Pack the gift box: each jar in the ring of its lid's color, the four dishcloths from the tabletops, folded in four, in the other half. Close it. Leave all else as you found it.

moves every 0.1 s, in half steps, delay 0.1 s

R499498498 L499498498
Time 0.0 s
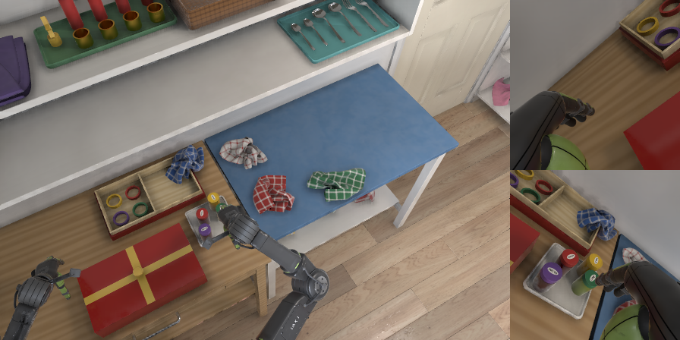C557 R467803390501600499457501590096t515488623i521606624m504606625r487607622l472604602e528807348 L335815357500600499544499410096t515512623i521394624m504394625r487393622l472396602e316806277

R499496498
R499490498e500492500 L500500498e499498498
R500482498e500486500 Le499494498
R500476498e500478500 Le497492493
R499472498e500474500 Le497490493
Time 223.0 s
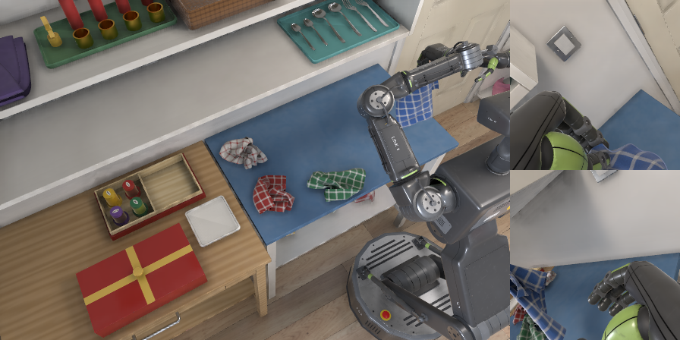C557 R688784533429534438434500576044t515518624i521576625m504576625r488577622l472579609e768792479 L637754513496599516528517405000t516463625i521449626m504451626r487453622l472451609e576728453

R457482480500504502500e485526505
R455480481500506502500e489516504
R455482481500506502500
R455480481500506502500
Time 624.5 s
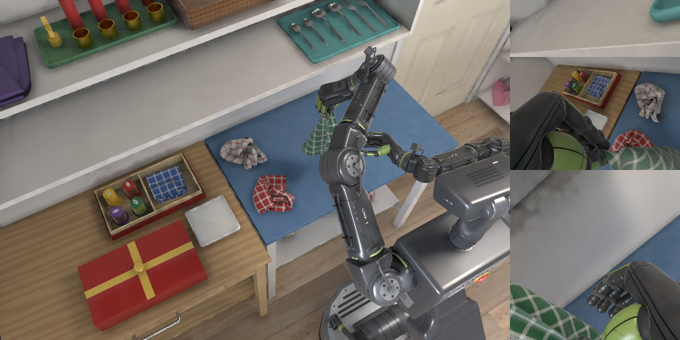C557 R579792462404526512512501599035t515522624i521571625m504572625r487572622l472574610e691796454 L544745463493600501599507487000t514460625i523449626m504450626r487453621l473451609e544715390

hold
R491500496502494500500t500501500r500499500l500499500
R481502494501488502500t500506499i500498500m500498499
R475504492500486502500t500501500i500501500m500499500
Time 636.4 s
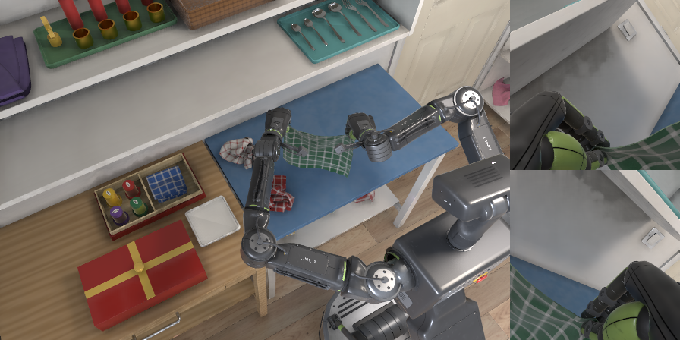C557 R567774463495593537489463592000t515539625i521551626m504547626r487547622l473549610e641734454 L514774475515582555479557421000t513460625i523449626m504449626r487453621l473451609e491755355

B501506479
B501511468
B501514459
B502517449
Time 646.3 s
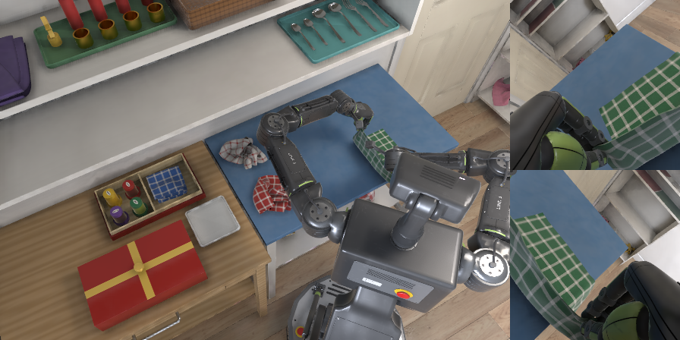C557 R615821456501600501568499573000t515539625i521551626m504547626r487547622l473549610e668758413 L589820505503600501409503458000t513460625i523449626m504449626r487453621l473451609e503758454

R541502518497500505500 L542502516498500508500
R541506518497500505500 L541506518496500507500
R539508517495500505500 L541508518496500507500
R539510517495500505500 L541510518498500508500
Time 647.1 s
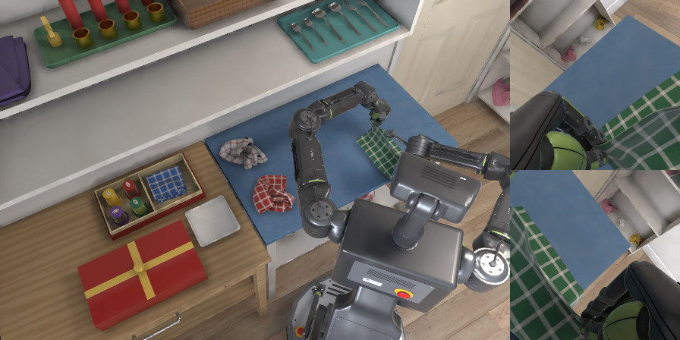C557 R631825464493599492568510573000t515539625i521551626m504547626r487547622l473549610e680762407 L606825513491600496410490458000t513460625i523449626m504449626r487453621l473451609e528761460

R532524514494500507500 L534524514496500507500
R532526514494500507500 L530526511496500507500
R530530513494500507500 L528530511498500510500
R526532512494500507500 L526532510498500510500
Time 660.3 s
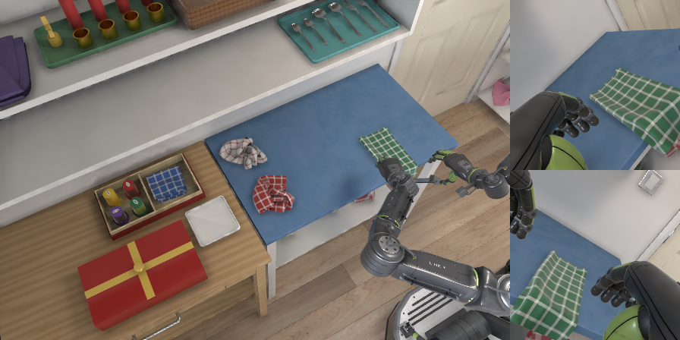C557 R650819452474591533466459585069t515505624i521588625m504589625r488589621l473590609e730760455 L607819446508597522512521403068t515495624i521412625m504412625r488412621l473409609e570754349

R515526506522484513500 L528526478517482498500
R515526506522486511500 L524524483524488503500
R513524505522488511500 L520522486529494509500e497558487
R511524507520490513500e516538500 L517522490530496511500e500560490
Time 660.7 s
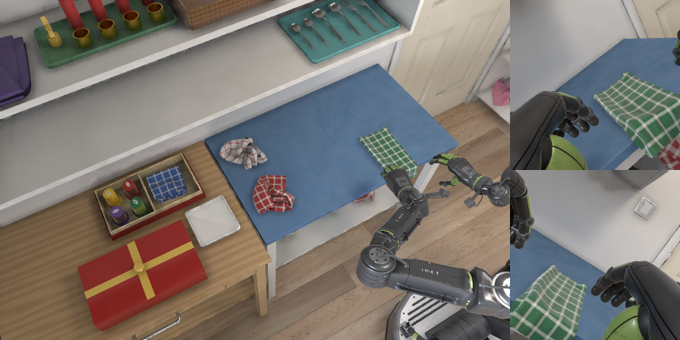C557 R653824453463582544461443572069t515505624i521588625m504589625r488589621l473590609e734766456 L612825442505593537522535409068t515495624i521412625m504412625r488412621l473409609e568767346

R511526507520490513500e525550500 L517522490532496512500e506562493
R510526509520490511500e531556497 L514524491532496512500e506562491
R510526509520490511500e532556493 L514526493532498512500e510562494
R508526508520490513500e531554491 L514528493532498512500
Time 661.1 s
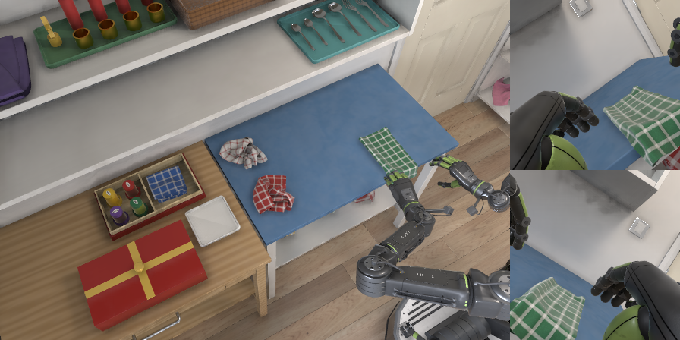C557 R654829455454572551461431561069t515505624i521588625m504589625r488589621l473590609e739775456 L614829441497584555521554419068t515495624i521412625m504412625r488412621l473409609e569780344

R508526508522490513500e531554489 L512528493532496512500
R508528508520490513500e530552486 L512528494532496512500
R508528508520490511500e528550484 L512530494530498511500
R508526510520490511500e526544484 L512528494530498513500
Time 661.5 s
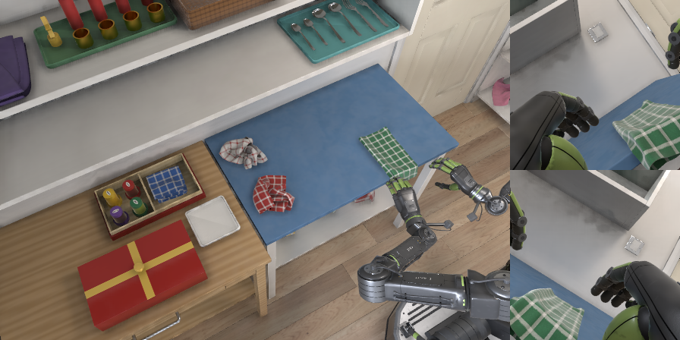C557 R655836457443558558464419546069t515505624i521588625m504589625r488589621l473590609e746787454 L617836440488566574516575436068t515495624i521412625m504412625r488412621l473409609e572793343

R508526508520490511500e523542483 L512528494530496511500
R508524508518492510500e516536485 L510524494528496511500
R507520506514492509500e511530486 L508522494524498510500
R503514503511494507500e509522490 L507516496517498506500
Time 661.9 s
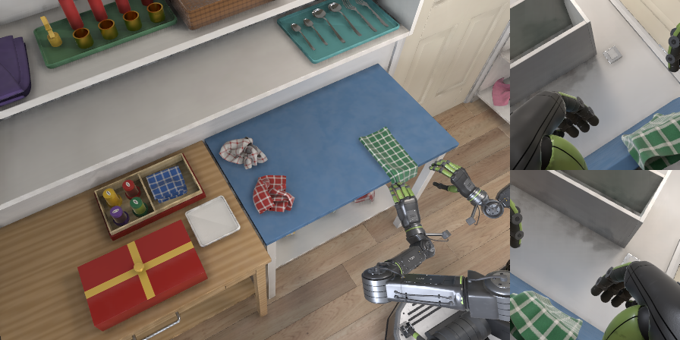C557 R657841460435545561467411531069t515505624i521588625m504589625r488589621l473590609e751796450 L619841440481547586510588454068t515495624i521412625m504412625r488412621l473409609e577803345

R504508501507496504500e506516491 L505510497511500505500
R502504500503498503500
L500500498502500500500
hold
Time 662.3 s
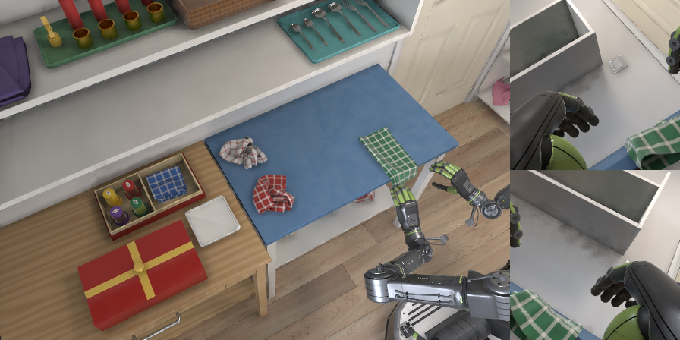C557 R657843460432541561469409526069t515505624i521588625m504589625r488589621l473590609e752799448 L619843440480541589507591460068t515495624i521412625m504412625r488412621l473409609e580807346

hold
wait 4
R500496500
hold
hold
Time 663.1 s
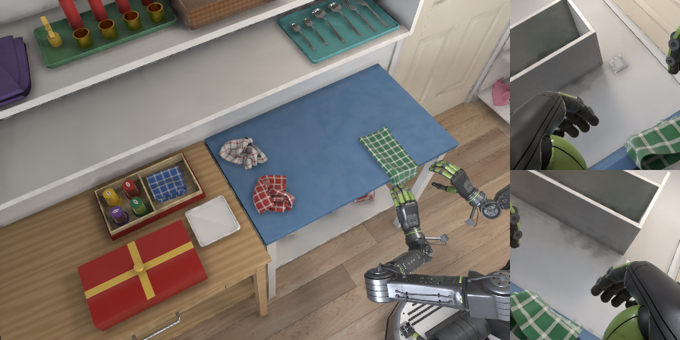C557 R657843460432541561469409526069t515505624i521588625m504589625r488589621l473590609e752799448 L619843439480541589508591460068t515495624i521412625m504412625r488412621l473409609e580807346

hold
R494510499509500504500 L507508506509500506500
R488524499518500510500 L513520513516500510500
R484534500524500514500 L520530519522500511500
R482536500525500516500 L521534523527498515500
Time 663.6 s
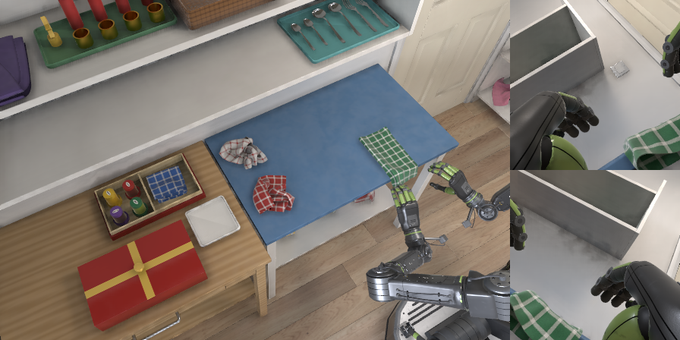C557 R655845460431534563472406520069t515505624i521588625m504589625r488589621l473590609e749803447 L620845441478535591504594465068t515495624i521412625m504412625r488412621l473409609e583810348

R479536501525500516500 L521534523527498517500
R479532503525502514500 L519530523525500514500
R476530507524502514500e453554456 L518528527522500513500
R475528509520500511500 L516524530518500510500
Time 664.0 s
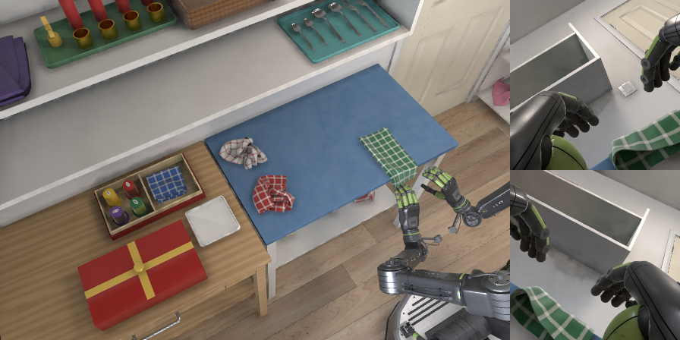C557 R651852461428514568483401502069t515505624i521588625m504589625r488589621l473590609e738814440 L624852447475514596494599484068t515495624i521412625m504412625r488412621l473409609e595820356

R479524510515500508500 L513518525515500508500
R484514507509500506500 L508510518511500507500
hold
R498500500502502500500 L500500500
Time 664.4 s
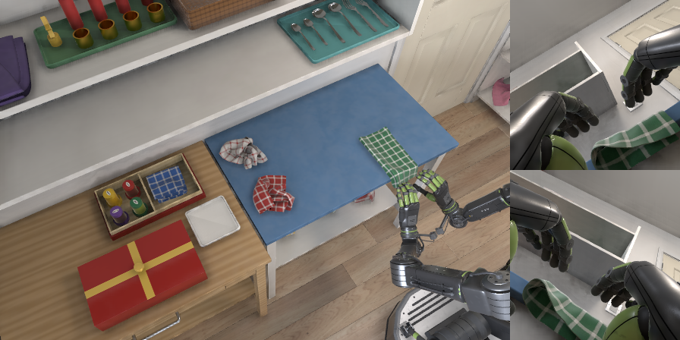C557 R646857463427501568490401490069t515505624i521588625m504589625r488589621l473590609e729822432 L627855452475500597487599496068t515495624i521412625m504412625r488412621l473409609e607825362

hold
hold
hold
hold
L500498500
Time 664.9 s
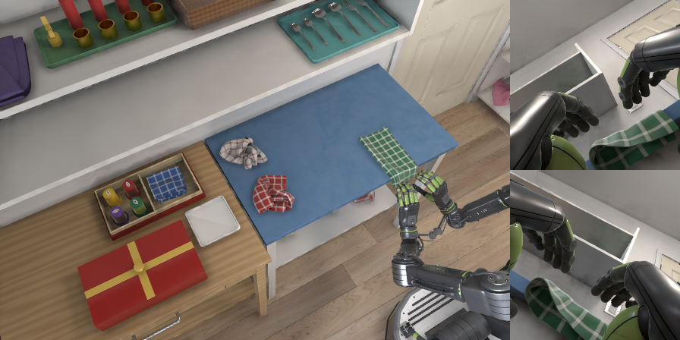C557 R646857463427500569490401490069t515505624i521588625m504589625r488589621l473590609e728823431 L627856453475500597486599496068t515495624i521412625m504412625r488412621l473409609e607826362

hold
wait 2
R500496502 L500498500
R497496505 L497498503
R496496507 L496496507
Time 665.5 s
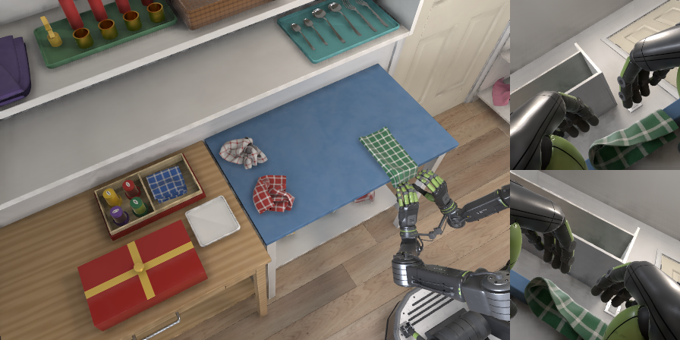C557 R645857464428500569490401490069t515505624i521588625m504589625r488589621l473590609e728823431 L627856453475500597486599496068t515495624i521412625m504412625r488412621l473409609e608826362

R494496507 L496496509
R494496509 L496496507
R494496509 L496496507
R496496507 L496496507
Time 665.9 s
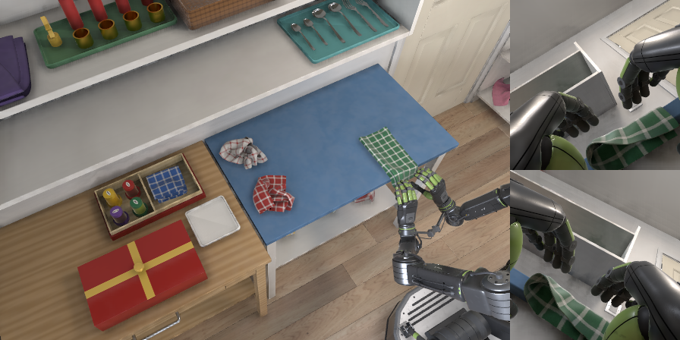C557 R644857466428500569490401490069t515505624i521588625m504589625r488589621l473590609e727822431 L626855455475500597486599496068t515495624i521412625m504412625r488412621l473409609e608825363

R496496507 L496496507
R494498509 L496496507
R494498509 L496496507
R496496507 L496496507
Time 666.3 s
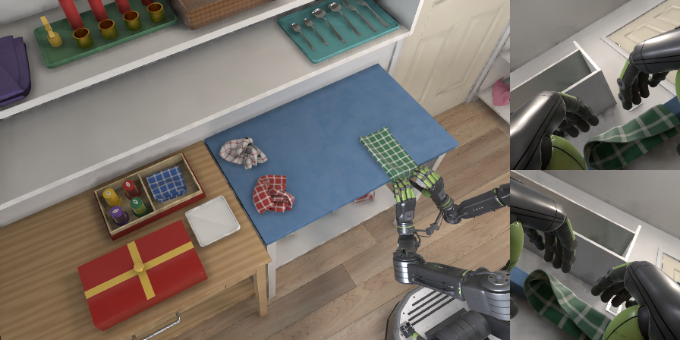C557 R643857468427500569491401490069t515505624i521588625m504589625r488589621l473590609e725822431 L625855457475500597486599496068t515495624i521412625m504412625r488412621l473409609e609825364

R496496507 L496496507
R496496509 L496496509
R494496509 L496496509
R494496509 L496494507
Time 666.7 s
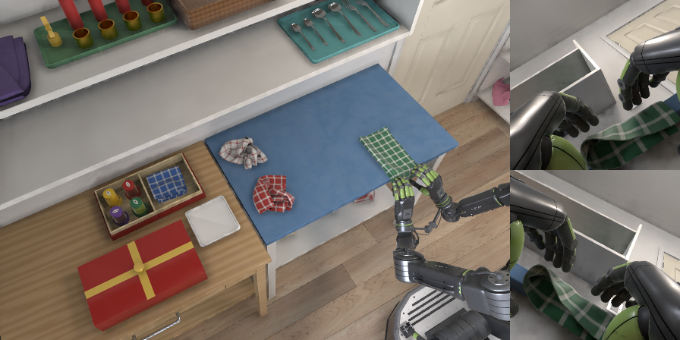C557 R642856470427500569490401490069t515505624i521588625m504589625r488589621l473590609e724822430 L624855459475500597486599496068t515495624i521412625m504412625r488412621l473409609e610825365

R496496509 L494494507
R496496507 L494494509
R496494507 L496494509
R496494509 L496494507
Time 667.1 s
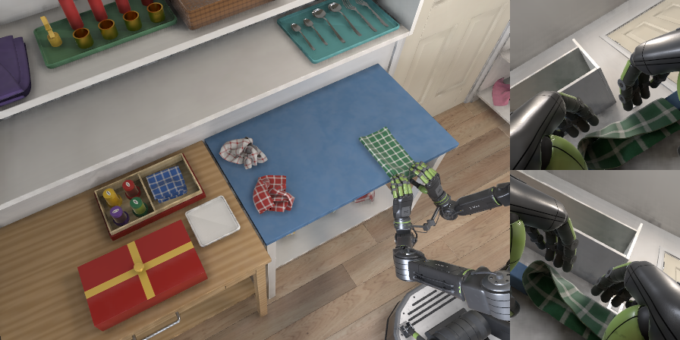C557 R640856472427500569490401490069t515505624i521588625m504589625r488589621l473590609e723822430 L622854461475500597486599496068t515495624i521412625m504412625r488412621l473409609e610824366

R496494509 L496494507
R497492505 L499492504
R498488501 L500488502
R500486498 L500488500
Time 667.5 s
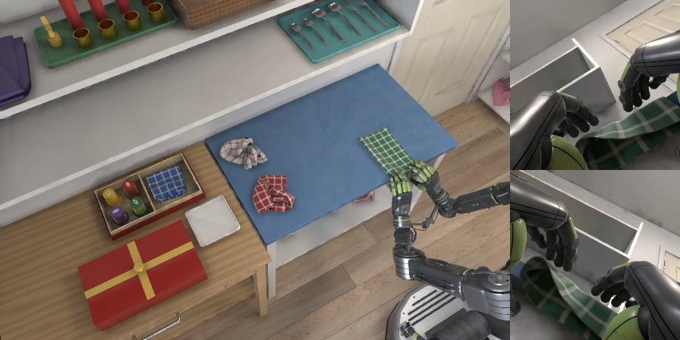C557 R639855474427500569490401490069t515505624i521588625m504589625r488589621l473590609e722822430 L622853463475500597487599496068t515495624i521412625m504412625r488412621l473409609e610824367

R503486497 L500486498
R503488497 L501486496
R503488497 L501486496
R501486494 L503488497
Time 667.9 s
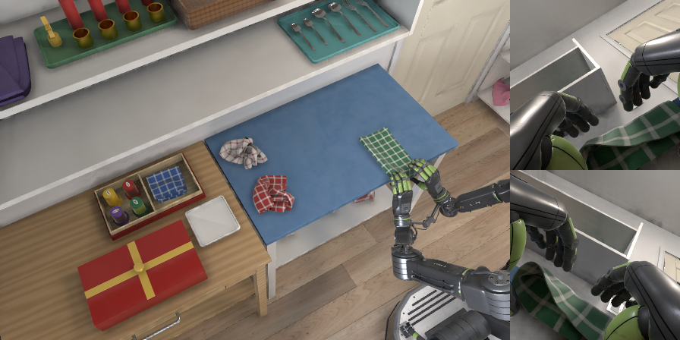C557 R640853474428500569490401490069t515505624i521588625m504589625r488589621l473590609e723820432 L622850463475500597487599496068t515495624i521412625m504412625r488412621l473409609e608823367

R504486493 L501488494
R506488493 L501490494
R506490491 L503490495
R504490491 L504490493
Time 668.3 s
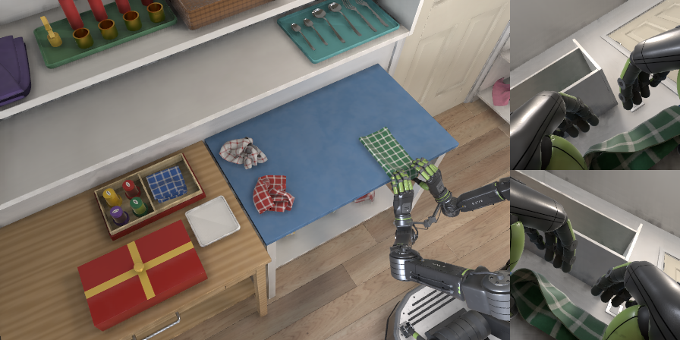C557 R640850473428500569490401490069t515505624i521588625m504589625r488589621l473590609e726819434 L622849462475500597487599496068t515495624i521412625m504412625r488412621l473409609e606822366

R504490491 L504490493
R504490491 L503490495
R504490491 L503490495e493492504
R506490491 L502490492
